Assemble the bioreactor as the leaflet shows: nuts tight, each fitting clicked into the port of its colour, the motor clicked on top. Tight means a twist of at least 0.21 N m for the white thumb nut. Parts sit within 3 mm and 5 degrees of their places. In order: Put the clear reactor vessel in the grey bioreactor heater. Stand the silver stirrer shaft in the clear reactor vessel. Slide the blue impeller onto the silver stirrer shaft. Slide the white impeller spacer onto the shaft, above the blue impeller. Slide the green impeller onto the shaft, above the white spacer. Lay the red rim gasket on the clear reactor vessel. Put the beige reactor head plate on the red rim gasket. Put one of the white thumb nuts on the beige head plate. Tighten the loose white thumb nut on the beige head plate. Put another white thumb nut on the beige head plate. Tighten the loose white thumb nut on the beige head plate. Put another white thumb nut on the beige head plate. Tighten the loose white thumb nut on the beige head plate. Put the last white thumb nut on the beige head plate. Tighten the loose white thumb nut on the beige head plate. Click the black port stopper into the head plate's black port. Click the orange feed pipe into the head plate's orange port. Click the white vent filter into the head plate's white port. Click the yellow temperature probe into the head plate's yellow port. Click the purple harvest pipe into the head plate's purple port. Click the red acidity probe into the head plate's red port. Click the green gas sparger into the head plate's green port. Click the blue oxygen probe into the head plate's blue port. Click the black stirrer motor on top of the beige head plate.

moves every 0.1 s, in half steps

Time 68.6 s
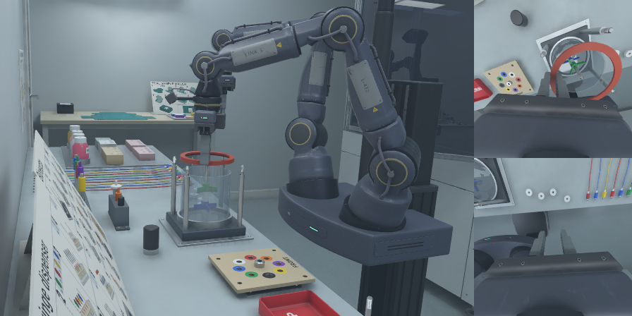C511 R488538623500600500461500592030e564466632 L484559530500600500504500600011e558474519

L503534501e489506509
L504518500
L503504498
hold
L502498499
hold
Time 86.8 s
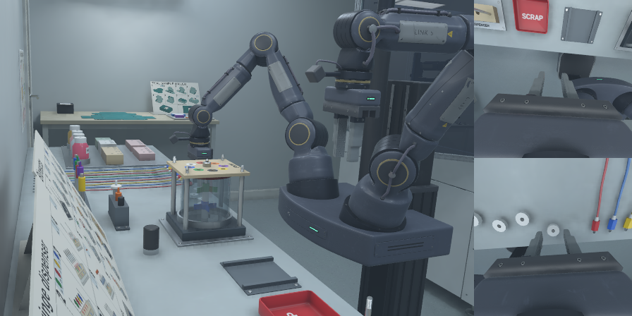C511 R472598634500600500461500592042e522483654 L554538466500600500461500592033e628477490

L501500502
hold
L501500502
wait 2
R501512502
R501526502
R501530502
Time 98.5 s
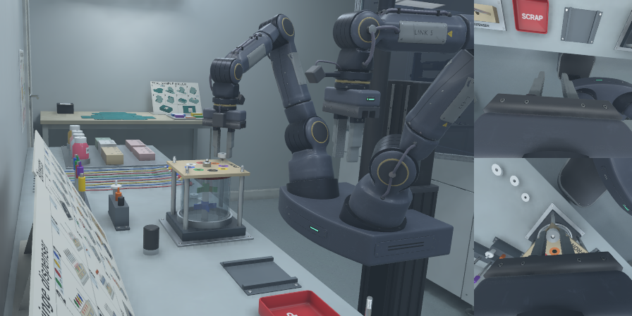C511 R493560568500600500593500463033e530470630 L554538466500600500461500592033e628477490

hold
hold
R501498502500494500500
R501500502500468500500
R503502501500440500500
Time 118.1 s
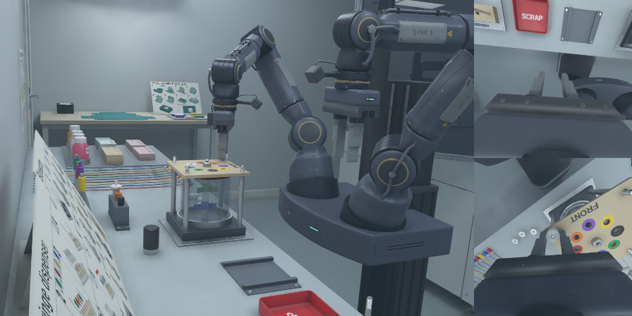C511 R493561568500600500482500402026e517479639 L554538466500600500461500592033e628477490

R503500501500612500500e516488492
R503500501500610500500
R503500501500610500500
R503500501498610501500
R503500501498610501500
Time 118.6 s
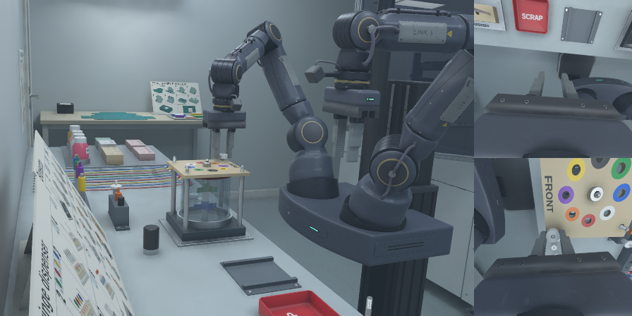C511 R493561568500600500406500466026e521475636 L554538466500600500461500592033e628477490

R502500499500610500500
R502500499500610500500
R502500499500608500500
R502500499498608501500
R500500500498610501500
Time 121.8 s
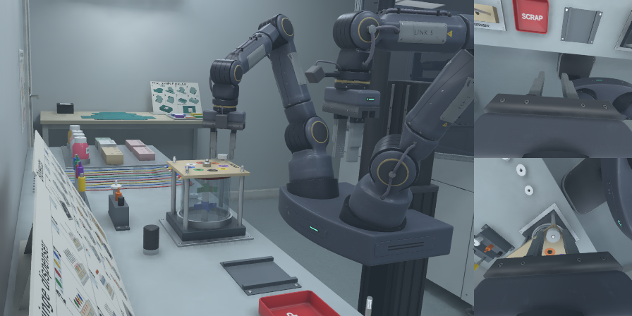C511 R493561568500600500600500493037e529471630 L554538466500600500461500592033e628477490

R501498502500398500500
R501498502500396500500
R503498501500398500500
R501500502500396500500
R501500502500398500500
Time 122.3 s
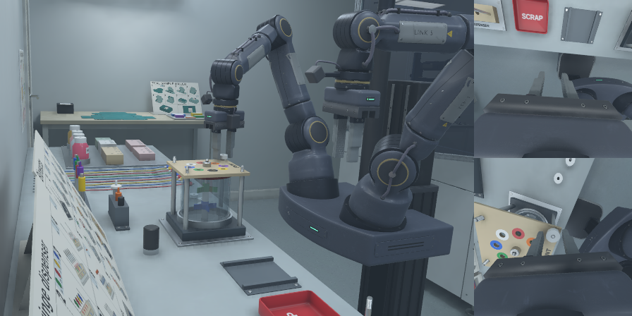C511 R493561568500600500563500578037e528471631 L554538466500600500461500592033e628477490

R501500502500396500500
R501498502500398500500
R501498502500398500500e488508510
R501500502500396500500
R501500502500398500500
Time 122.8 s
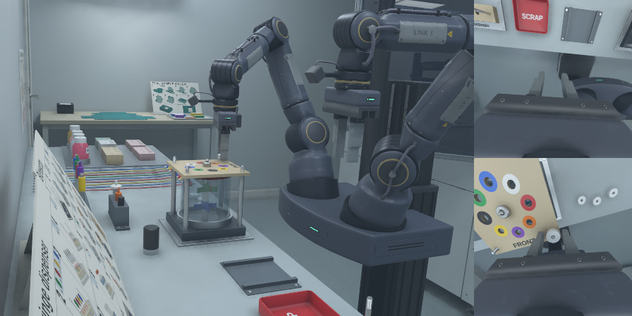C511 R493561568500600500472500596037e526473633 L554538466500600500461500592033e628477490

R503498501500396500500
R504498502500398500500
R502500503500396500500
R501500502500398500500
R501498502500396500500
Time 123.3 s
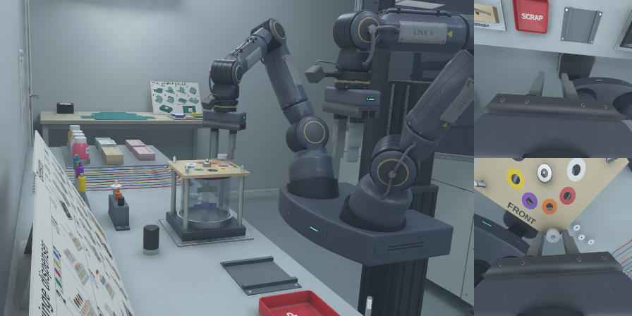C511 R494561568500600500405500532037e524474634 L554538466500600500461500592033e628477490

R501498502500394500500
R501500502500396500500e483510511
R503500501500398500500
R501500502500398500500
R503498501500396500500
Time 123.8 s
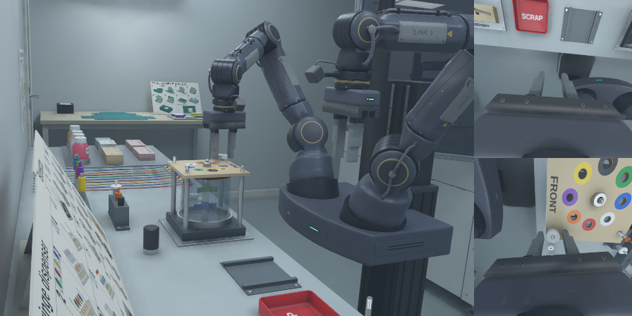C511 R493561568500600500415500448037e520476637 L554538466500600500461500592033e628477490

R501498502498410501500
R501498502498430501500
R501500502500458500500
R501500502500482500500
hold
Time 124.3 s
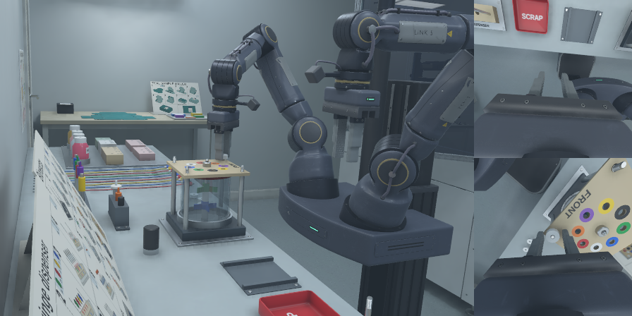C511 R493561568500600500463500407037e518478638 L554538466500600500461500592033e628477490

hold
R503498501500500500463
hold
hold
hold
hold
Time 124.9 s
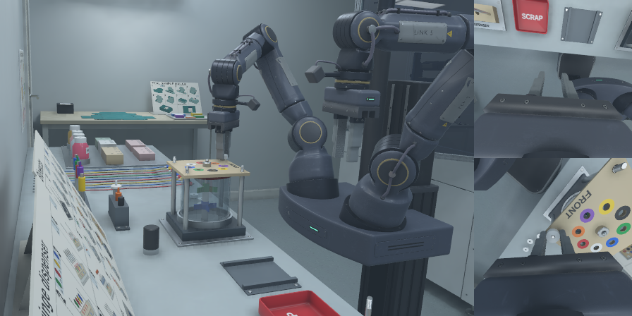C511 R494561568500600500464500407026e518478638 L554538466500600500461500592033e628477490

hold
R501500502500508500500
R501500502500532500500
R501500502500560500500
R501500502501582502500e508494495
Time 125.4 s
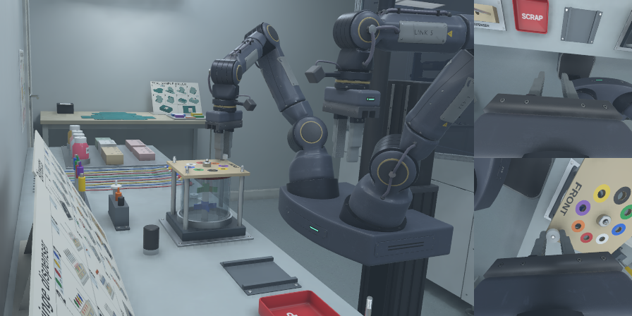C511 R494561568500600500436500423026e519477637 L554538466500600500461500592033e628477490

R501500502501594502500
R501500502500596500500
R501500502498598501500
R501500502498596501500
R501500502500598500500
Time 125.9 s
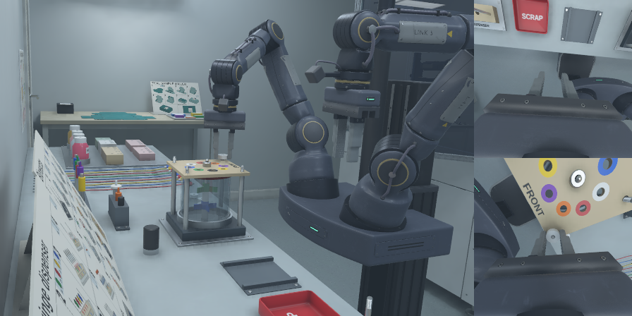C511 R493561568500600500400500503026e522475635 L554538466500600500461500592033e628477490

R501500502500598500500
R501500502500596500500
R501500502500596500500
R501500502500598500500
R501500502500598500500
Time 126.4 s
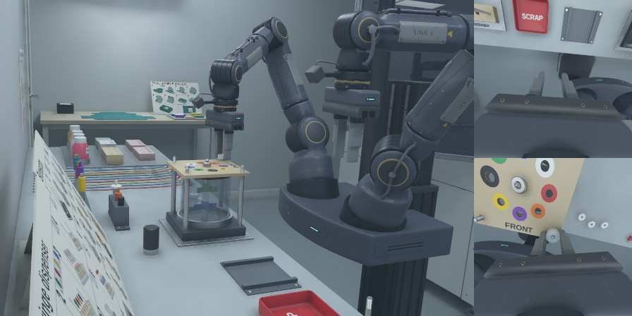C511 R493561568500600500440500580026e525473633 L554538466500600500461500592033e628477490

R501500502500600500500
R501500502500598500500
R501500502500598500500e501498497
R501500502500598500500
R501500502500592500500
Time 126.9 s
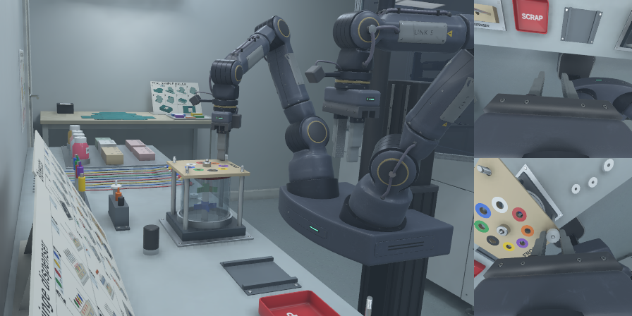C511 R493561568500600500527500596026e527472632 L554538466500600500461500592033e628477490

R503500501500576500500
R503500501500556500500
R503500501500530500500
hold
hold
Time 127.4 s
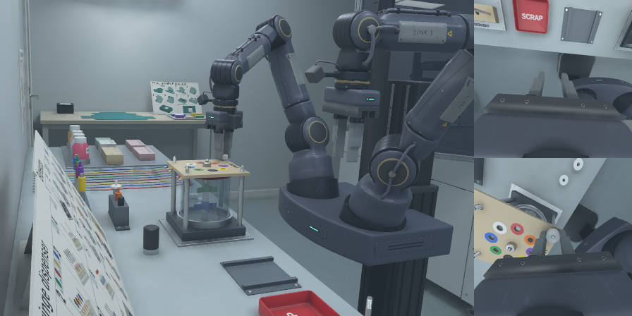C511 R493561568500600500558500581026e528471631 L554538466500600500461500592033e628477490

R501500502500510500500
R501500502500520500500
R501500502500524500500
R503500501500524500500
R503500501500524500500
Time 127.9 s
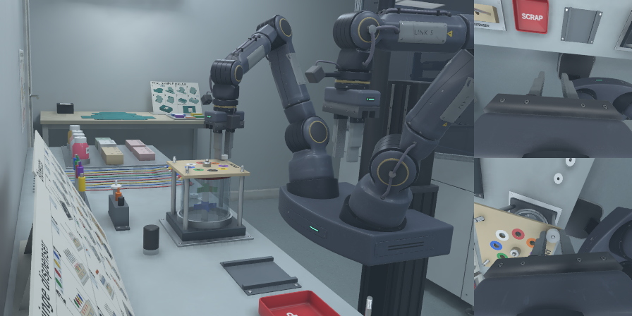C511 R493561568500600500572500570026e528471631 L554538466500600500461500592033e628477490

R503500501500524500500
R503500501500524500500
R503500501500524500500
R503500501500524500500
R503500501500522500500
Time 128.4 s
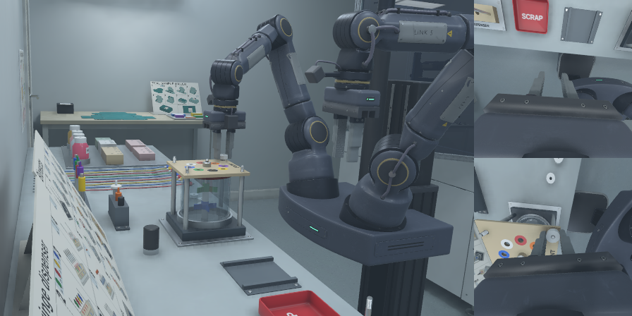C511 R493561568500600500585500553026e529471630 L554538466500600500461500592033e628477490

R503500501500518500500
R503500501500514500500
R501500502500510500500
R501500502500510500500
R503500501500510500500
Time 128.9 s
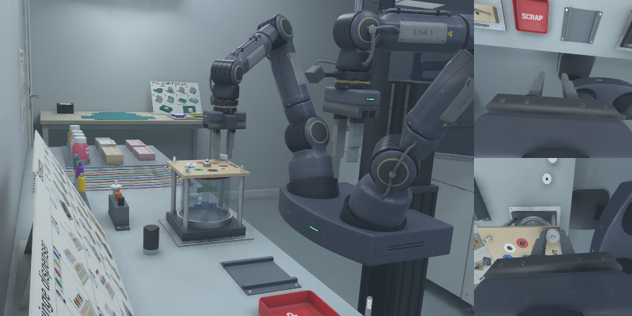C511 R493561568500600500589500545026e529471630 L554538466500600500461500592033e628477490

R503500501500510500500
R503500501500510500500
R501498502500498500500
hold
hold
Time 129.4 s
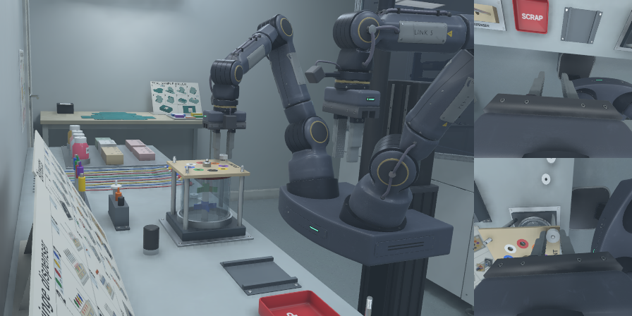C511 R493561568500600500590500544026e529471630 L554538466500600500461500592033e628477490

hold
hold
R501498502500500500514
R501498502500500500512
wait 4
R503500501
hold
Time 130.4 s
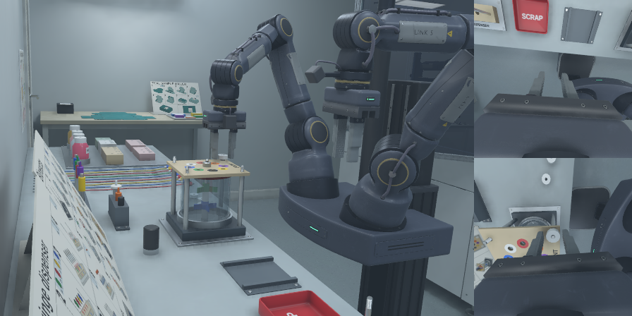C511 R493561568500600500590500544038e529471630 L554538466500600500461500592033e628477490

hold
hold
R502482503500500500504
R500466504500498500500
R492466517498486501500
R481480534500472500500
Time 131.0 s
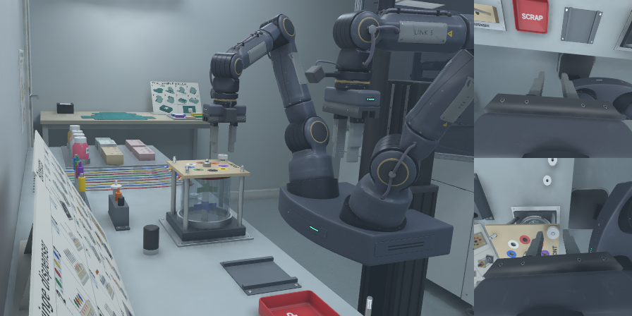C511 R493556569500600500588500548042e531470632 L554538466500600500461500592033e628477490

R466488558500452500500
R456496576500436500500
R458498575500438500500
R463502564500442500500
R473522546501446502500
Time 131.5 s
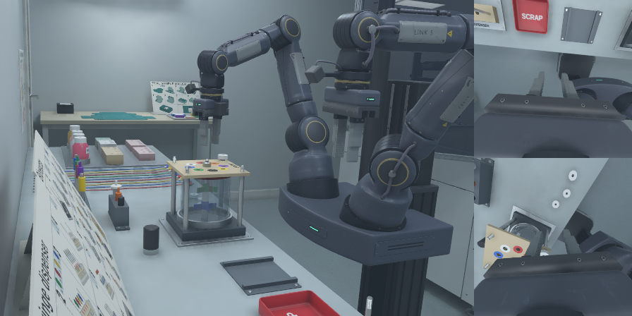C511 R482555586500600499553500585042e536470638 L554538466500600500461500592033e628477490

R482546531501444502500
R489572519502438499500
R491594515500430500500
R495604510500428500500
R500604507501430502500
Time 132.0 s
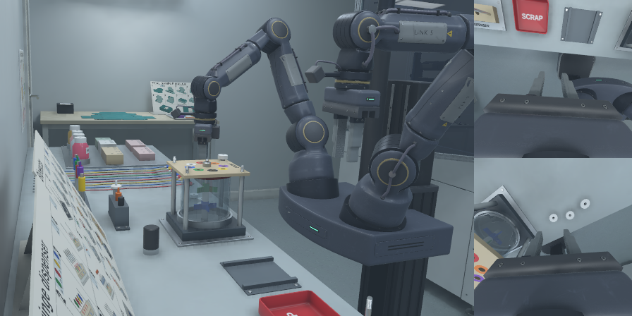C511 R478576592500600500495500600042e526473636 L554538466500600500461500592033e628477490

R500600504501434502500
R501590502498444501500
R501568502498462501500
R503540501500482500500e468520499
R503518501500494500500
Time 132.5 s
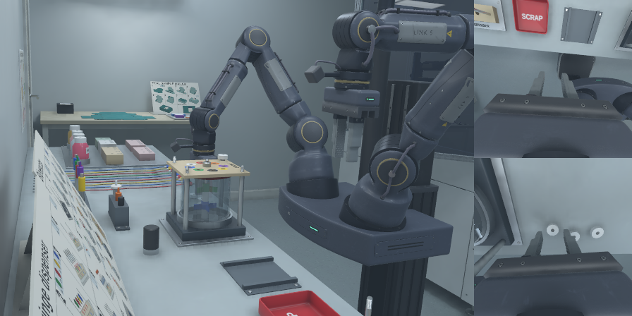C511 R478597592500600500454500589042e511481633 L554538466500600500461500592033e628477490

hold
hold
hold
hold
R501512502
R501524502
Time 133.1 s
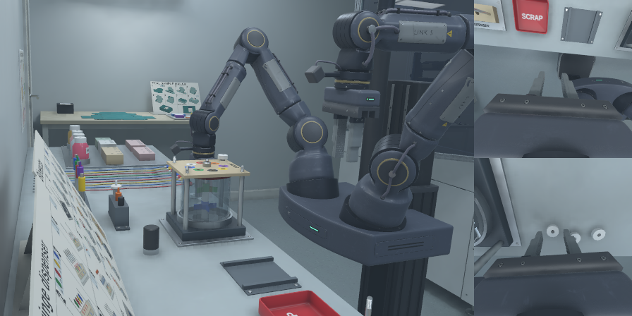C511 R478599592500600500453500588042e510482633 L554538466500600500461500592033e628477490

R503528501
R503524501
R503512501
R503502501
hold
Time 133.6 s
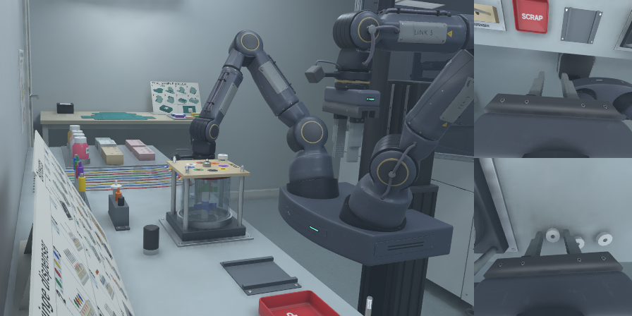C511 R478604592500600500453500589042e506484632 L554538466500600500461500592033e628477490

hold
R501500502500500500460
R501500502500500500460
R501500502500500500460
hold
R503498501500500500469
hold
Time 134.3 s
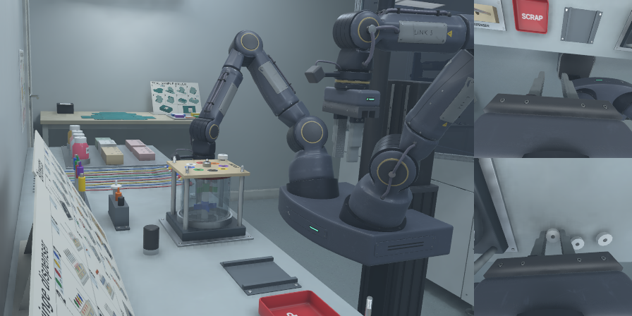C511 R479604592500600500453500589027e506484632 L554538466500600500461500592033e628477490

hold
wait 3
R500478500500496500500
R500454500500486500500
R501428502500464500500
R503410501500442500500
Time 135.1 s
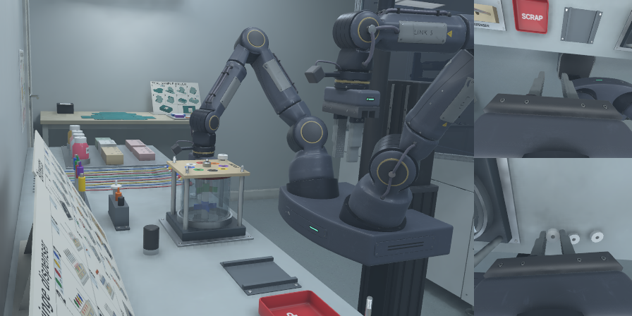C511 R478595592500600500442500582027e512480635 L554538466500600500461500592033e628477490

R502398499500430500500
R501400497500430500500
R500402493500430500500
R501406490500428500500
R501408487500426500500
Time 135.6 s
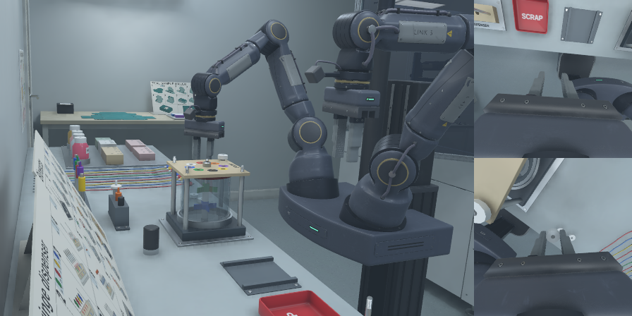C511 R478568590500600500404500529027e528474640 L554538466500600500461500592033e628477490

R500414486500430500500
R500420481500430500500
R500424474500428500500
R499438465502430499500
R497450454500430500500
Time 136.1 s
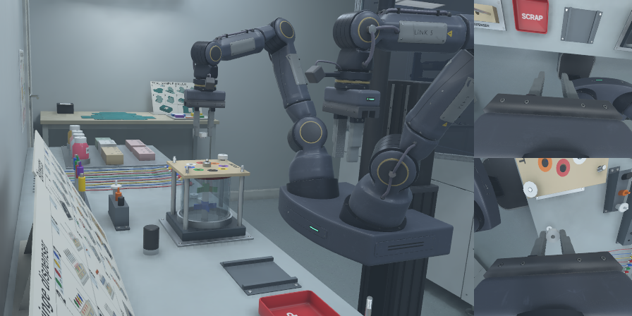C511 R478547584500600500407500463027e531473640 L554538466500600500461500592033e628477490

R497474440500432500500
R497490426500434500500e434522478
R495500415500432500500
R495502411500430500500
R495502411498430501500
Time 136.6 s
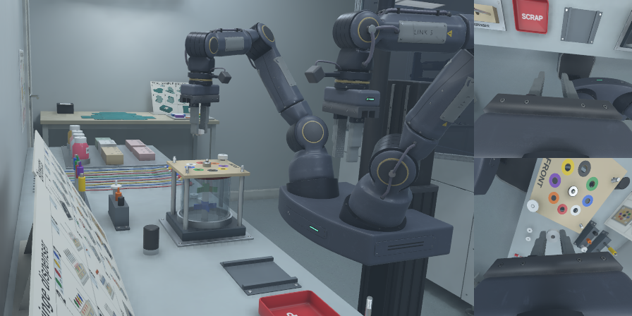C511 R477544563501600501448501415027e513479632 L554538466500600500461500592033e628477490

R497502410498428501500
R496504412498430501500
R495506411498430501500
R494510413498430501500
R497514414498432501500
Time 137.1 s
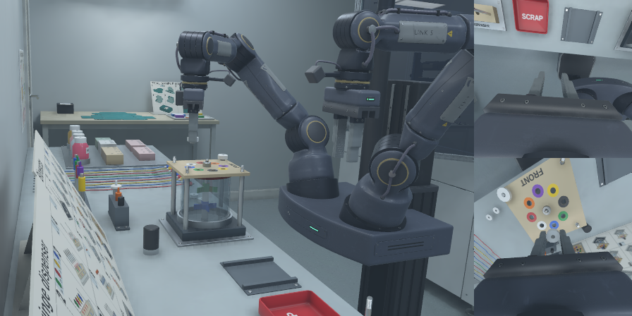C511 R475546539500600500512500401027e498489613 L554538466500600500461500592033e628477490

R497526421498438501500
R497536436500448500500
R498536461498468501500
R500530486498488501500
R501516502498496501500
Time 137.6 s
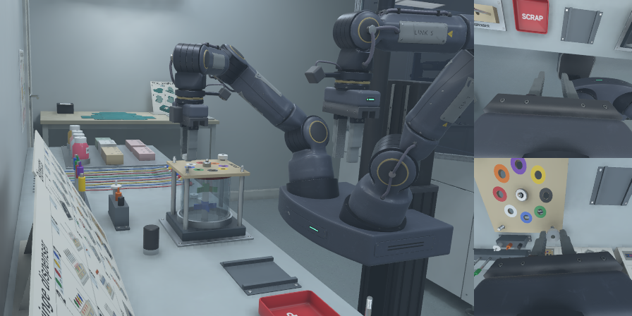C511 R474554524500600500549500413027e493497600 L554538466500600500461500592033e628477490

hold
hold
hold
R499500503
R498504501
R498508501
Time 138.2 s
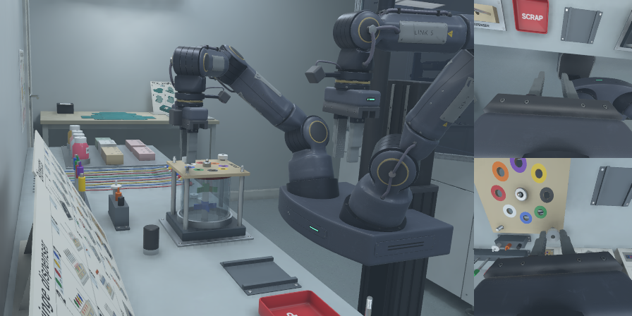C511 R474556524500600500550500413027e492497600 L554538466500600500461500592033e628477490

R499508503
R502508503
R502508503
R501510502
R501512502
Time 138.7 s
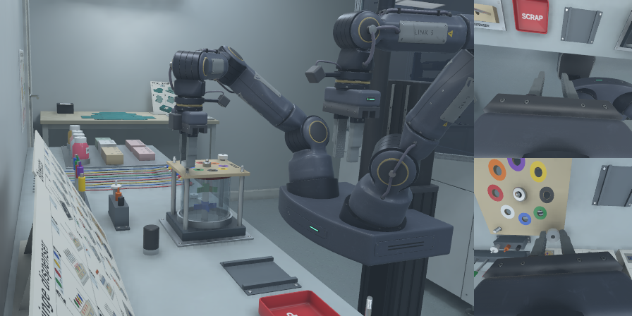C511 R474558524500600500550500413027e492498601 L554538466500600500461500592033e628477490

R501508502
R501508502e493510500
hold
hold
hold
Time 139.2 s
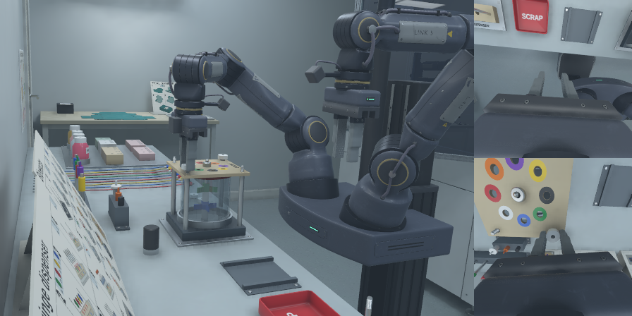C511 R474560524500600500550500413027e491499601 L554538466500600500461500592033e628477490

R500502500500530500500
R500502500500562500500
R500502500500588500500
R500502500500602500500
R500502500498608501500
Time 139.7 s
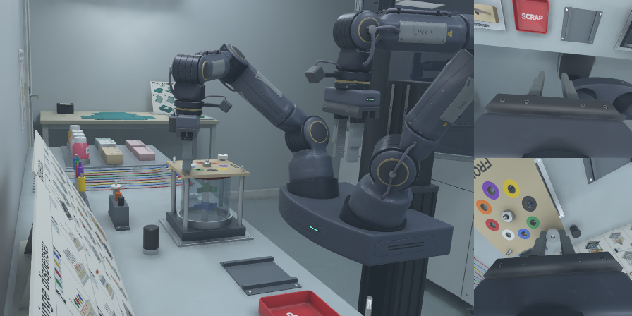C511 R474560524500600500493500400027e494496600 L554538466500600500461500592033e628477490

R500502500498612501500
R500502500500612500500e513486494
R500502500500612500500
R500502500498610501500
R500502500498612501500
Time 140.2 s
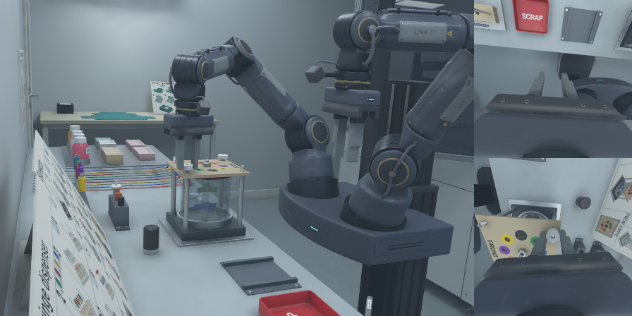C511 R474560524500600500411500455027e498491598 L554538466500600500461500592033e628477490

R500502500500610500500
R500502500500610500500
R500502500498610501500
R500502500498614501500e516490492
R500502500500610500500
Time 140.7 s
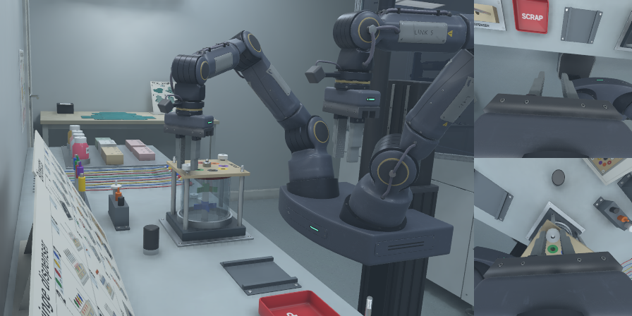C511 R474560524500600500415500553027e504487595 L554538466500600500461500592033e628477490

R500502500500612500500
R500502500498610501500
R500502500498612501500
R500502500500612500500
R500502500500610500500
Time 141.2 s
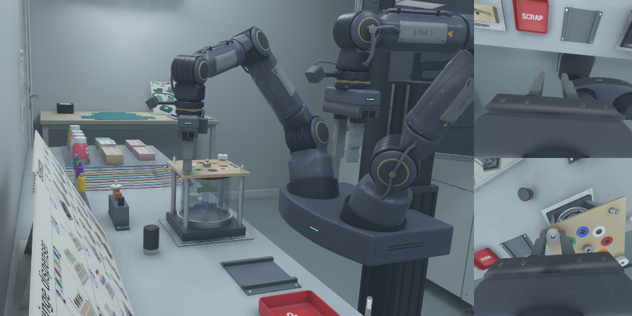C511 R474560524500600500492500600027e509484592 L554538466500600500461500592033e628477490

R500502500498614501500
R500502500500612500500
R500502500500610500500e516494485
R500502500501612502500
R500502500501612502500
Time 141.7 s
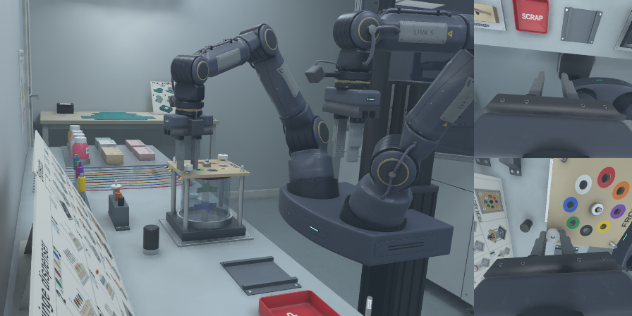C511 R474560524500600500587500549027e515481588 L554538466500600500461500592033e628477490

R500502500498608501500
R500502500498588501500
R500502500500562500500
R500502500500532500500
hold
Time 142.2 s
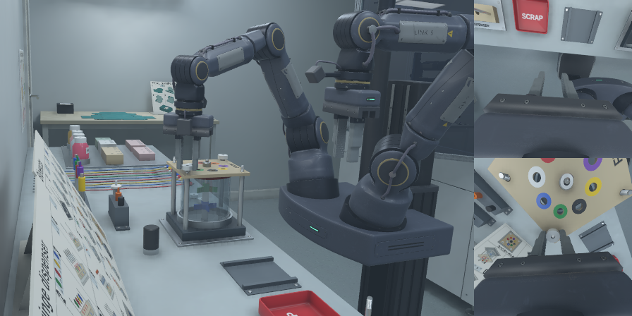C511 R474560524500600500599500484027e519480585 L554538466500600500461500592033e628477490

hold
R501498502
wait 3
R501498502500500500515
R501498502500500500510
hold
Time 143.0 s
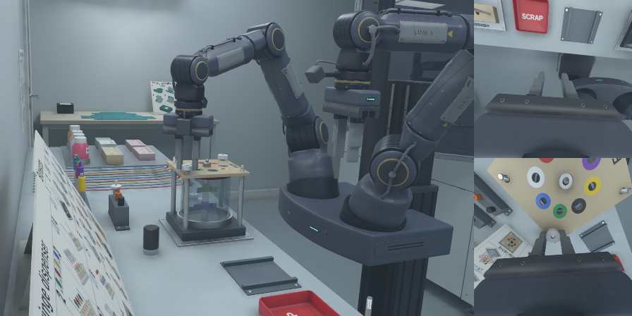C511 R474560524500600500598500483027e519480585 L554538466500600500461500592033e628477490

hold
hold
hold
R502500503500498500500
R501500502498478501500
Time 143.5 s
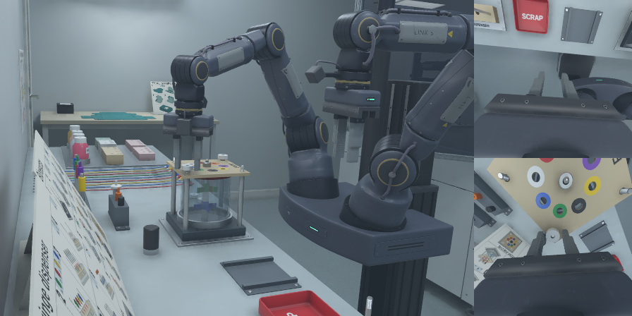C511 R474560524500600500599500483037e519480585 L554538466500600500461500592033e628477490

R501502502498450501500
R499500503500420500500
R499500503500402500500
R501500502500392500500
R502498503500390500500
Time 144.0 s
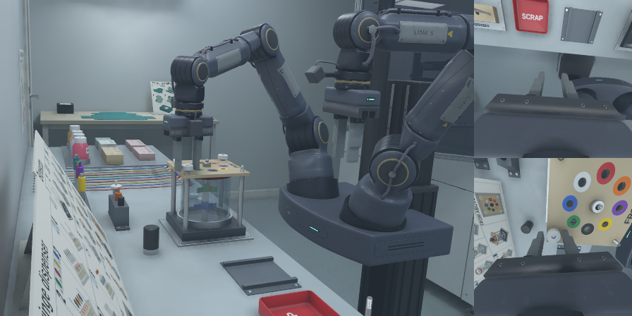C511 R474561524500600500578500563037e515481588 L554538466500600500461500592033e628477490

R502498503500388500500
R501498502500390500500
R501498502500388500500
R501498502500390500500
R502500503500388500500e473514517
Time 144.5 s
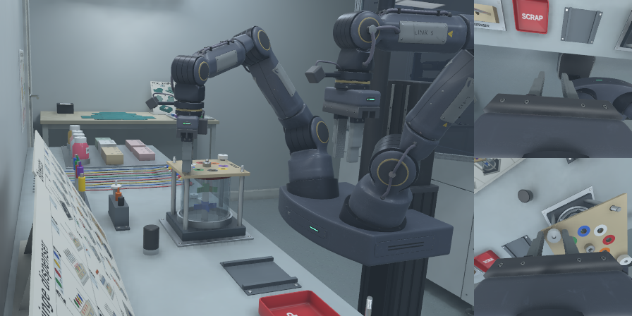C511 R474560524500600500485500599037e510484591 L554538466500600500461500592033e628477490

R502500503500390500500
R500498504500392500500
R501498502500390500500
R501498502500390500500
R501498502500390500500
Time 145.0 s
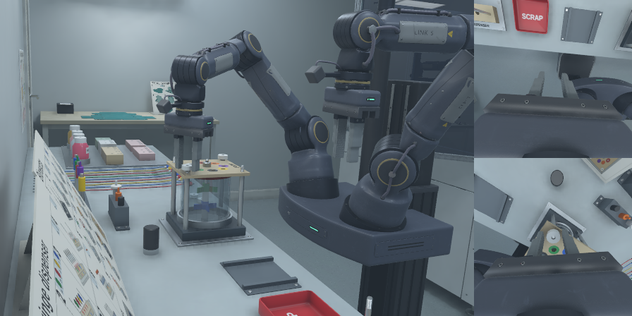C511 R474560524500600500408500539037e504487595 L554538466500600500461500592033e628477490

R501500502500390500500
R501500502500390500500
R502498503500392500500
R500498504500388500500e477520512
R501498502500388500500
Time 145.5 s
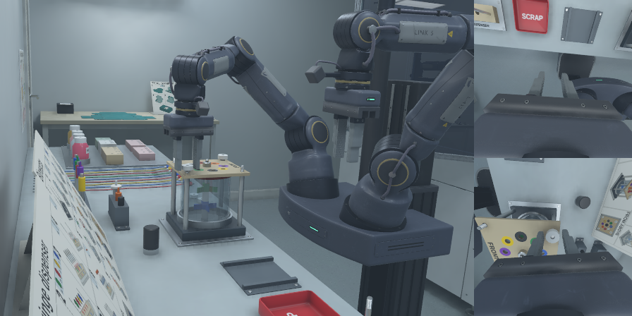C511 R474560524500600500414500449037e499491598 L554538466500600500461500592033e628477490

R501498502500390500500
R501498502500392500500
R502500503500390500500
R502500503500390500500
R501498502498392501500e479522509
